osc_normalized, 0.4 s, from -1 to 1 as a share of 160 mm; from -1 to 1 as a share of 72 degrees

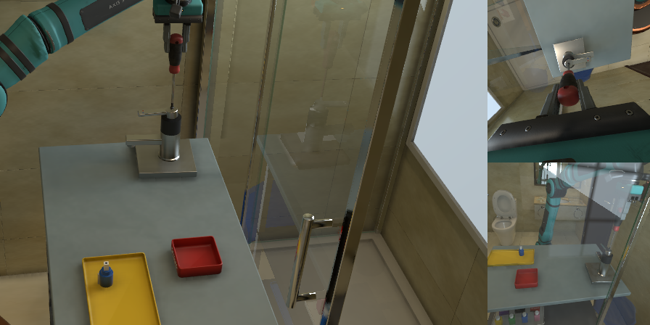R 603 423 1191, 1 0 -100, -98 -21 -1, 31. Base. Camera 644 -1308 2104, 7 81 -58, 99 -2 11

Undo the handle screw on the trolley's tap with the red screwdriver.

[-0.011, -0.015, 0.001, 0.008, 0.001, 0.648, 0.61, 0.000, 0.000, 0.000]
